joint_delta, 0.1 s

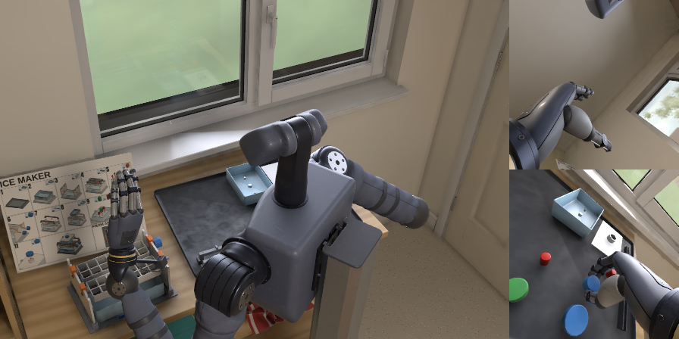R joints -51 32 33 110 31 -40 27, 244 -543 39, 1 2 -100, 83 -55 0, 26, tips 15 25 124, 24 66 125, 6 67 125, -10 40 58, -21 40 53. L joints 1 14 7 138 -26 30 51, 393 167 589, 73 -49 47, 56 4 -83, 96, tips 15 12 123, 21 -106 124, 4 -106 125, -13 -107 122, -28 -104 102. Torso joints 814. Base. Camera -403 930 1532, 39 -66 -64, -85 -53 3

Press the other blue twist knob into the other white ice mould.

R503527513524569470518485t501513497i499493498m500493498r500501498l500501498 L501500499499500500500500 B500500500
